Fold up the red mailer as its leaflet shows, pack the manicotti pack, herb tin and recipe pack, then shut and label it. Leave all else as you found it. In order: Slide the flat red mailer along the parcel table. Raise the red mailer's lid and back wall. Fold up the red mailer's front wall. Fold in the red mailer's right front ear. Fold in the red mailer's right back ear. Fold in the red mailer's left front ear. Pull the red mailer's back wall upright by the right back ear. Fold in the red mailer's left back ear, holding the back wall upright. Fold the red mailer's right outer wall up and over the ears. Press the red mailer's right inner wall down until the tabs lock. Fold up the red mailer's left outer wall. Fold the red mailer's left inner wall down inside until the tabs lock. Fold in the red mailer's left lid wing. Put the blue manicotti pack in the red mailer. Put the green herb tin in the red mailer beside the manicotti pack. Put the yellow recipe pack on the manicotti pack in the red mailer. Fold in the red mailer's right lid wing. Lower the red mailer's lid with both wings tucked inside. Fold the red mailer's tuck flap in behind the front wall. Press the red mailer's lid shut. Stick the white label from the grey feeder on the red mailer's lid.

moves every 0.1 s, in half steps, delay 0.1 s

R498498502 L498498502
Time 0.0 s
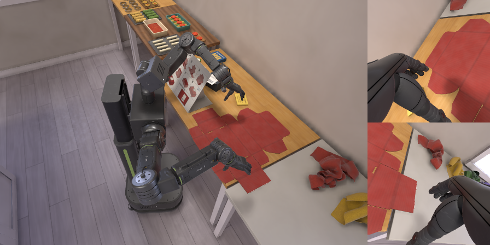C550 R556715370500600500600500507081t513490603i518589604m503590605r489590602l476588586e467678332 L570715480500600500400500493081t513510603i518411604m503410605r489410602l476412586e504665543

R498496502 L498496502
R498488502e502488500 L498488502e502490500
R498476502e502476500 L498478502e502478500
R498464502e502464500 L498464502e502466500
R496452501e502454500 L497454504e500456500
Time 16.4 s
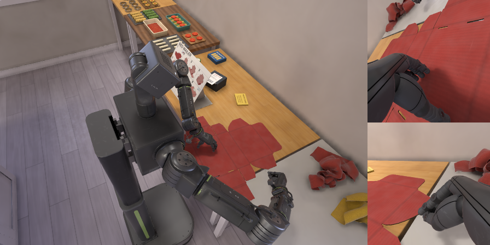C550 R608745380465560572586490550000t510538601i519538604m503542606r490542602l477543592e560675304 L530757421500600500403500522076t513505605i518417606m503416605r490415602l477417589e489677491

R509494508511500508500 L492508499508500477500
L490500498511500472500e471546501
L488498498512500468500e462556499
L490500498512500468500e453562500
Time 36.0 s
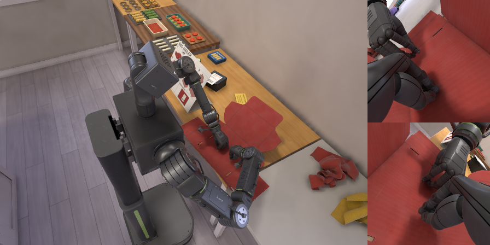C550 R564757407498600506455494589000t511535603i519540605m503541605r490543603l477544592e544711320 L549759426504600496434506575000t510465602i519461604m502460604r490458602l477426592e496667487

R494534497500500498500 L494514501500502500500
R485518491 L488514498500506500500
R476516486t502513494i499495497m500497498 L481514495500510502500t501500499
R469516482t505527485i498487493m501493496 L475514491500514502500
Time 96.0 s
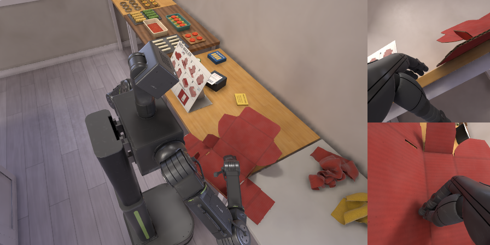C550 R559758395527596503492499600000t509539603i519538604m503547605r489542602l477543591e541704298 L482771446580559515449579466081t512511603i517411604m503410605r489410602l476412586e407707470

R491500519 L491498519 B499490500
R490498525 L488498522 B499489500
R489500527 L487500528 B499487500
R487498530 L487500530 B499486500
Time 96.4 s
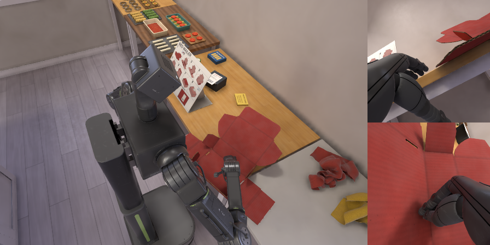C550 R559759395527596503492499600000t509539603i519538604m503547605r489542602l477543591e543707297 L482771446580559515449579466081t512511603i517411604m503410605r489410602l476412586e408705468

R484498532 L486500532 B499485500
R484498532 L486498532 B499484500
R484500534 L485498536 B499483500
R484500534 L486500534 B498483500
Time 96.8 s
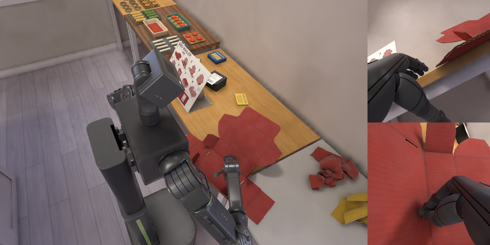C550 R559758395527596503492499600000t509539603i519538604m503547605r489542602l477543591e544710297 L482771446580558515449579466081t512511603i517411604m503410605r489410602l476412586e410702464

R486500534 L485500536 B498483501
R483498536 L484500534 B499484501
R484498534i501502501 L484498534 B499484500
R486500532 L486500534 B499485500
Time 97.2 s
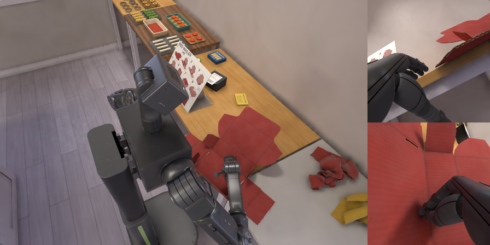C550 R559758395527596504492499600000t509539603i519538604m503547605r489542602l477543591e546714296 L482771446580558515449579466081t512511603i517411604m503410605r489410602l476412586e413700460

R487500530 L486500532 B499486500
R487498526 L487498526 B499487500
R488500524 L490498525 B499488500
R488500520e486514522 L490500521 B499490500
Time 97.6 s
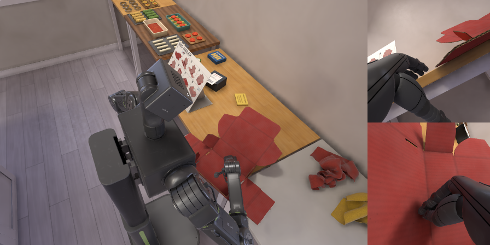C550 R559758395527596503492499600000t509539603i519539605m503547605r489542602l477543591e547716296 L482771446580558515449579466081t512511603i517411604m503410605r489410602l476412586e415698457

R491500517 L491500517 B499492500
R492500513i500501500 L494500513 B499494500
R494500509 L494498509 B500496500
L497498506
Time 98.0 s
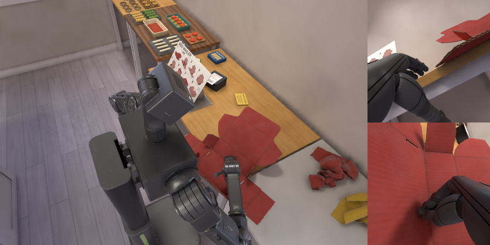C550 R559759395527596504492499600000t509539603i519539604m503547605r489542602l477543591e547718296 L482771446580558515449579466081t512511603i517411604m503410605r489410602l476412586e416697455

R500498502
hold
R498498500
hold
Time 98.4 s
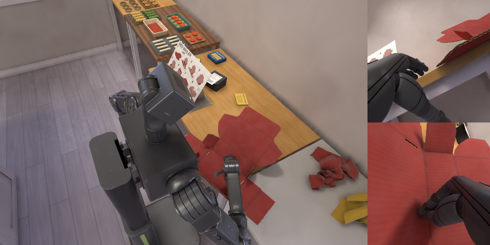C550 R559758395527596503492499600000t509539603i519538604m503547605r489542602l477543591e547718297 L482771446580558515449579466081t512511603i517411604m503410605r489410602l476412586e416697455

hold
hold
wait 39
R502498480e489502482 L474494473498496510500t500494501i500504501m500502500r500501500l500501501e479488492
R505498460e480504466 L448490448497492518500t500491502i500510502m500505500r500505500l500504502e458476484
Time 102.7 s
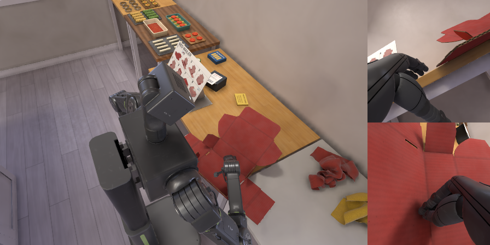C550 R559758395527596503492499600000t509539603i519539604m503547605r489542602l477543591e546718296 L482771446580559516449579466081t512511603i517411604m503410605r489410602l476412586e416696455

R508498445501496506500e478500451 L432486425495490526500t500492501i500509501l500503502e444468474
R511498441500492512500e484494450 L434484417497490528500t500494500i500506500m500505500r500504500e442470469
R514500442500488522500e496486455 L457482409496490532500t500496500i500504500m500505500r500504500l500501501e444472462
R516502444499484526500e503482458 L482480405497490538500t500496500i500505500m500505500r500505500l500503501e447480454
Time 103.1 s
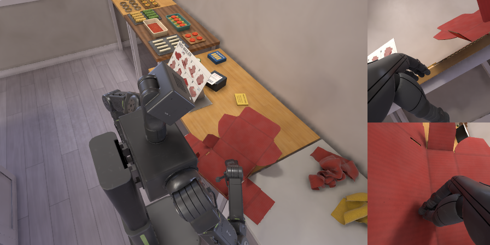C550 R560758387523597504489498599000t509539603i519539605m503547605r489542602l477543591e543717288 L471769434569570518439569461070t513501605i517421605m504416605r489416602l476415588e406691450

R518502444501482531500e513474460 L511478402499490540500t500495500i500506500m500505500l500503502e456492451
R515502448501484529500 L533480404499492540500m500505500r500504500
R513508462500490520500 L558484415499494538500t500495500i500505500m500505500r500505500l500502501
R505514481i500501500 L573490432500496535500t500495500i500505500m500505500l500501501
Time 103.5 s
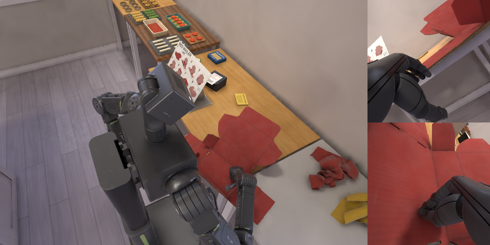C550 R562759378505600506480495598000t509539603i519539605m503547605r489542602l477543591e546713282 L472766418548585521427553456059t513496605i517427605m504422605r489421602l476419589e400692441

R501514494499498504500 L570494470500498522500i500505500m500505500r500505500l500501501
Rt504515493i499493497m500494498 L556496504t500496500i500505500m500505500r500505500l500502501
Rt506528484i498486493m501490496 L541498530t500496500i500505500m500505500r500505500l501504502
Rt508534476i497483490m501488494 L536498539t500496500i500505500m500505500r500505500
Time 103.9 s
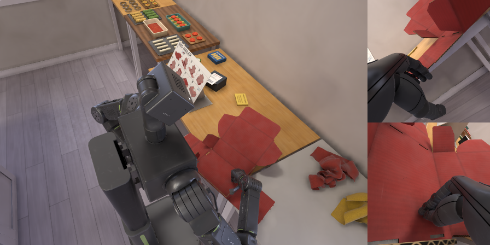C550 R563759376503600507479494598000t510542602i519536603m503547604r489542602l477543591e546713282 L483766413537590522422543454048t513491605i517433605m504428605r489428602l476421590e401697437

Rt507531478i497486491m501489495 L533500542t500496500i500505500m500505500r500505500l500504501
Rt508529479i499486491 L533500542t500496500i500505500m500505500r500505500l500506501
Ri499487492 L533500542i500505500m500505500r500505500l500506500
Rm502489496 L531500542t500496500i500505500m500505500r500505500l500505500
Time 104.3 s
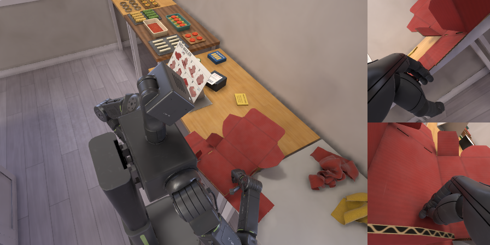C550 R563759376503600507479494598000t510546601i517533602m502546603r489542602l477543591e546713281 L488765420537590522422543455037t513486605i517439605m504435605r489434602l477427592e403697441

L531502544t500496500i500505500m500505500r500505500l500505500
L531502544498500502500t500496500i500505500m499504500r500505500l500506500
Rt506522486i499490494m500491497 L533504544t500496500i500505500m499504500r500505500l500506500
Rt504515493i500495496m500493499 L533502542t500496500i500505500m500504500r500505500l500505500
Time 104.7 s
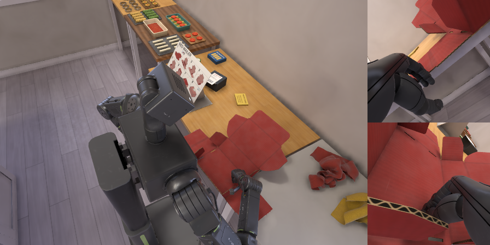C550 R563759376503600507479494598000t510546601i517534602m504547604r489542602l477543591e546713281 L494765427537590521422543455026t513482605i517445605m504441605r489440602l477434592e406697445

Rt503507498i501499498m500496500 L533500540t500495500i500505500m500504501r500505500l500505500
Rt502499502i502504499m501499501 L534498539t500495500i500505500m500504501r500505500l500505500
Rt501495503i503506501m500500502 L529498530t500495500i500505500m500504501r500506500l500505500
L522500522t500495500i501505500m500505500r500506500l500505500
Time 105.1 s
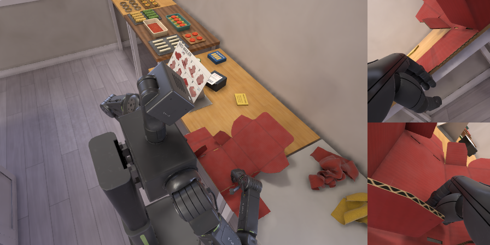C550 R563759376503600507479494598000t511545602i518536601m503547604r489542602l477543591e546713281 L499765435537591521422542454015t513477605i517451605m503448605r489446602l477441592e409697448

Rt502509495i500497499m500496499 L517500517t500495500i500506500m500505500r500506500l500505500e514502513
Rt505522484i499489495m501492497 L518500515t500495500i500505500m500505500r500506500l500505500
Rt506528478i498486494m501490496 L518500515t500495500m500504501r500506500l500505500
Ri498486493m502490496 L516500513t500495499m500504500r500506500l500505500
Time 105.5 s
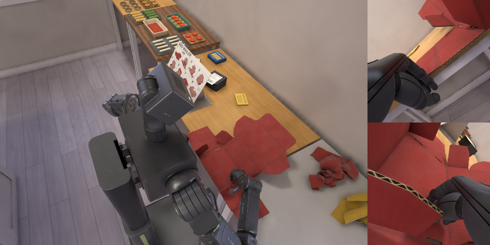C550 R563759376503600507479494598000t511552599i517536601m502545603r489542602l477543591e546713281 L503765438537591521422542454003t513471605i517457606m504455605r489453603l477447592e411698449

Rt507520484i500485492 L511500508t500494500l500505500
Ri500486492 L506498503l500505500
Ri499485492 Lt500495500l500505500
Rt507518485 Lt500494498i500504499m500501500l500504500
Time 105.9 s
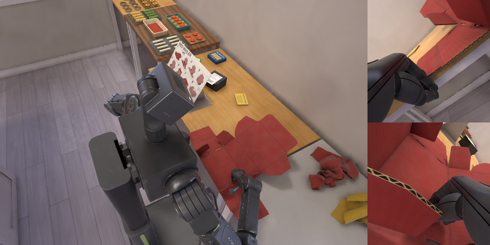C550 R563759376503600506479494598000t510554597i517535602m502544603r489542602l477543591e546713282 L504765439537591521422542454000t513467605i517457606m504459605r489458603l476453592e412698450

Rt506516489i500487492m501492497 Lt500492497i500505498
Rt504510495i500491494m501494498 Lt500496498i500503499m500501500
Rt502503501i501496497m501497500
Rt502495504i503500498m502500501 Lt501496499i499503499
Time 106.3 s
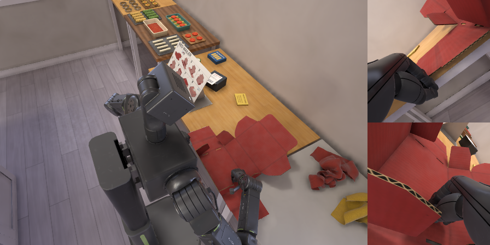C550 R563759377503600506479494598000t510553598i517535602m502544603r489542602l477543591e546713282 L504765439537591521422542454000t512465604i518457606m504459605r489458602l476456592e412698450

R499510496t500488506i502504500m501502502
Rt498487505i501505501 L500500500
Rt498489504i500504501m500501502
Ri500502500
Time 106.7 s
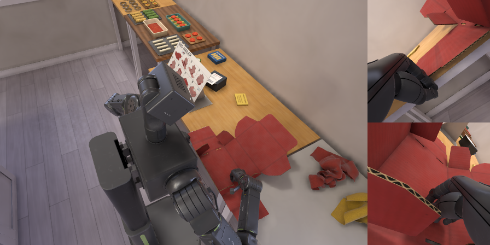C550 R563759377503600507479494598000t512549601i520539602m503544603r489542602l477543591e546713282 L504765440537591521422542454000t513466605i517457606m504459605r489458602l476456592e412698450

Rt498491503
Ri501501500
Rt497492503
hold
Ri501501501
Rt498499500i500498500m501499500
Rt501513492i497490497m501495499
Rt503522483i497486494m501492497
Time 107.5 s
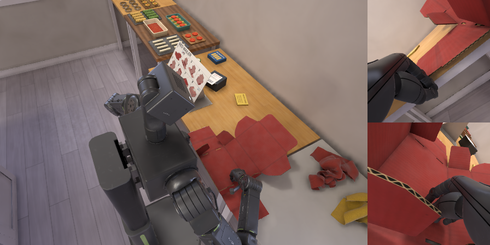C550 R563759377503600507479494598000t513549601i520538602m503544603r489542602l477543591e546713282 L504766440537591521422542454000t513466605i517457606m504459605r489458602l476456592e412698450

Rt504522483i498485493
Rt506524480i501483491m501491496
Rt507522482i500484491
hold
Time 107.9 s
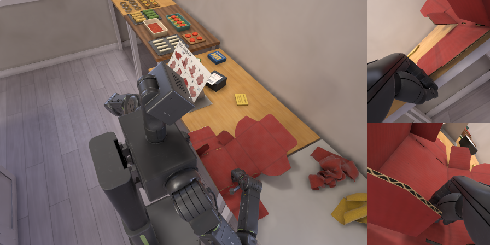C550 R563759376503600506479494598000t510553598i516536602m502543603r489542602l477543591e546713282 L504766440537591521422542454000t513466605i517457606m504459605r489458602l476456592e412698450

Rt507520484m502492496
Rt506516489i500487493m502494498
Rt504508496i501491495m502496499
Rt503501501i501496497m502499500
Rt502494505i503500499m501501501
Rt500487507i503504500m501503502
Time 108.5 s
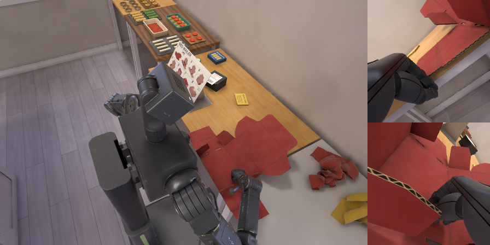C550 R563760376503600506479494598000t512553599i519536601m503542603r489542602l477543591e546713282 L504766440537591521422542454000t513466605i517457606m504459605r489458602l476456592e412698450

hold
Rt498487504i501504501m500503502
Rt497489504
hold
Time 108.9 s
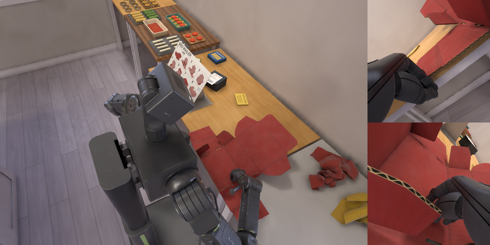C550 R563760376503600506479494598000t512549601i520539601m503542603r489542602l477543591e546713282 L504765440537591521422542454000t513466605i517457606m504460605r489458602l476456592e412698450

Rt497491503i501501500
Rt499504498i500495498m500499500
Rt502517488i498489495m501495498
Rt503523481i497487494m501493497
Rt504520483i498487494
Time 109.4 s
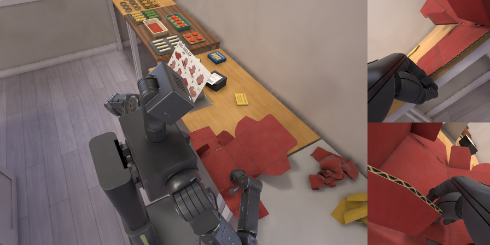C550 R563760376503600506479494598000t512554599i518537601m503542602r489542602l477543591e546713282 L504766440537591521422542454000t513466605i517457606m504460605r489458602l476456592e412698450

Ri500485493
Rm501494498
Ri500486492
hold
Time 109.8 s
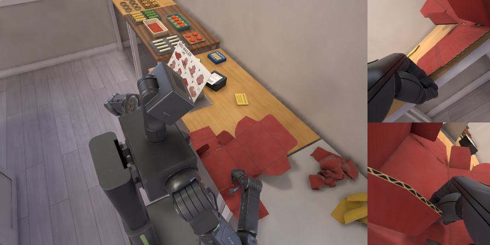C550 R563760376502600506479494598000t511555597i517535602m503541602r489542602l477543591e546713282 L504766440537591521422542454000t513466605i517457606m504459605r489458602l476456592e412698450

Rt506517487
Rt504511494i501490494m501497498
Rt502504500i501494496m500499500
Rt501497504i503499498m500502501
Rt500488506i504504500m500505503
Rt500484506i504505500m500506503 L500500500
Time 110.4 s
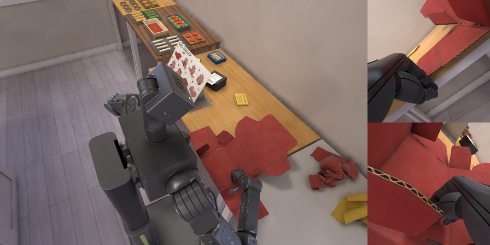C550 R563760376502600506479494598000t512553600i519536600m503540601r489542602l477543591e546713282 L504766440537591521422542454000t513466605i517457606m504459605r489458602l476456592e412698450

Rt498486505i502505501
Rt499494501i500500501m500504502
Rt501510494i498491497m500499500
Rt504521483i497485494m500495498
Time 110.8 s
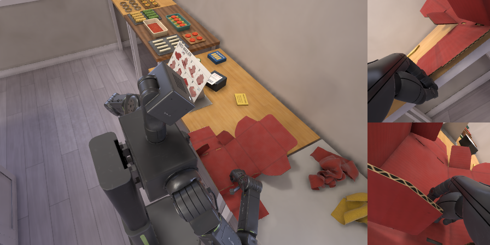C550 R563760376502600506479494598000t512552599i518538601m503540602r489542602l477543591e546713281 L504766440537591521422542454000t513466605i517457606m504459605r489458602l476456592e412698450

Rt505521483i499484493
Rt507521483m501498500
Ri500486492
hold
hold
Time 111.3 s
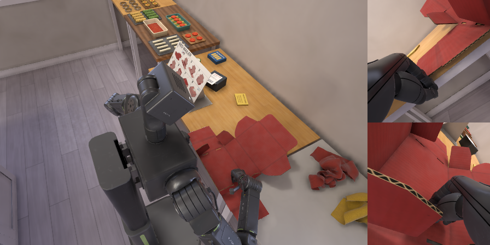C550 R563760376502600506479494598000t511553598i517535601m504537600r489542602l477543591e546713282 L504766440537591521422542454000t513466605i517457606m504459605r489458602l476456592e412698450

Rt505517488i500488493
Rt503511494i501492495m500502502
Rt502503500i501497497m499504503
Rt501495504i503501499m499507504
Rt500487506i503504500m499509505
Rt498486505i502506502
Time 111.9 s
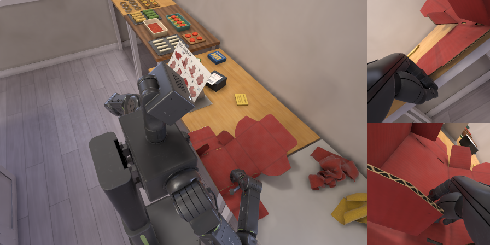C550 R563760376502600506479494598000t512552600i519536600m503539601r489542602l477543591e546713281 L504766440537591521422542454000t513466605i517457606m504460605r489458602l476456592e412698450

Rt499497501i500500501m500504502
Rt502513491i498491497m500499500
Rt504520484i498487495m500497499
Rt504517487i498488495
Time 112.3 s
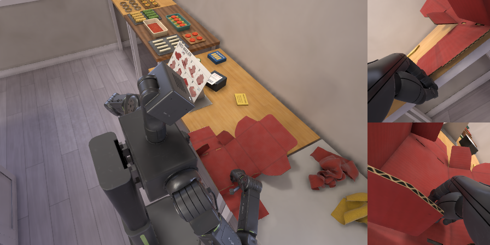C550 R563760376502600506479494598000t510554598i516536601m503537600r489542602l477543591e546713281 L504766440537591521422542454000t513466605i517457606m504459605r489458602l476456592e412698450

Rt507520484i500486493m500498500
Rt507519484
hold
Ri499486492m501499500
Rt507517486i499486493
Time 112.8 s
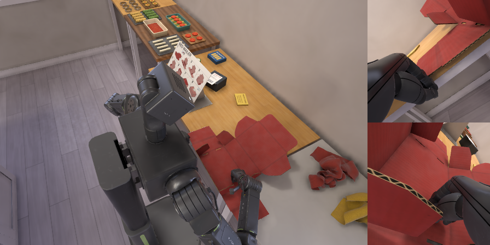C550 R563760376502600506479494598000t510556596i517535601m503537600r489542602l477543591e546713282 L504766440537591521422542454000t513465605i517457606m504459605r489458602l476456592e412698450

Rt505512492i500489494m500500501
Rt502505499i501493496m500502502
Rt501498502i501498498m499505502
Rt501490506i503503500m499508503
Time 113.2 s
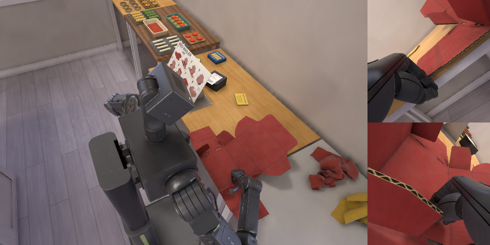C550 R563760376502600506479495598000t510555597i516535601m503536600r489542602l477543591e546713281 L504766440537591521422542454000t513465605i517457606m504459605r489458602l476456592e412698450

Rt501486507i504505501m499509504 Lt500497499i500503499
Rt499486507 Lt500497498
hold
Rt498487504i502505501 Lt501495499i500503499
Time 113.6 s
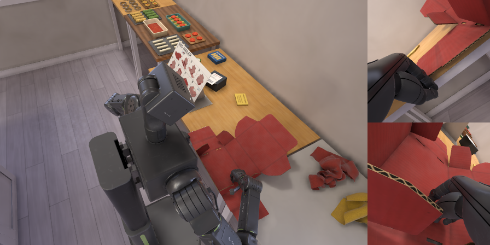C550 R563760376503600506479494598000t512552600i519536600m503539601r489543602l477543591e546713281 L504766440537591521422542454000t512466604i518458606m504460605r489458602l476456592e412698450

R498504498t499496502i501501501m499504503 L498486498498504500500t501495499i500503499
R502494498t501508495i499495499m500501501 L497456495492514499500
R500488502t503518485i498488495m500497499 L505430497482526499500
R485488518500496502500t501507495i498495499m501500500 L527422507474536499500
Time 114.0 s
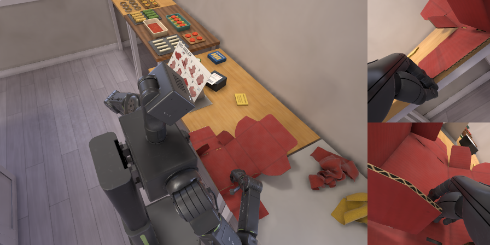C550 R564759376502600506479495598000t512557597i519535601m503540602r489542602l477543591e546713281 L504760439538591515419541458000t513465605i518457606m504459605r489458602l476456592e412691456

R468492533499494504500t504516485i497488494m501495497 L555436520467538502500
R458498543499492506500t505513489i498487493m501496498 L585458534466532506500
R461502538499492506500i497488494 L606474541468524507500
R473508524t504508492i499487493 L620482544468520507500
